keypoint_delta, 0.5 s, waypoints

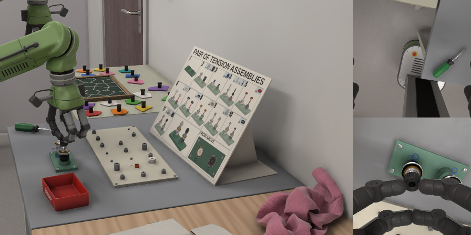R -256 520 1333, 6 100 5, -66 0 75, 11, tips 19 -13 131, 18 14 131, -18 6 129, -18 -6 129. L -401 386 1689, 0 100 0, 48 0 -88, 126, tips 18 74 147, 18 -74 147, -18 -74 147, -18 74 147. Base. Camera 587, 1 32 95, 100 -2 0

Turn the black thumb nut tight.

R502502491475499487530499477t500507496i500488494m500491495r500509495 L500500500 B500500500
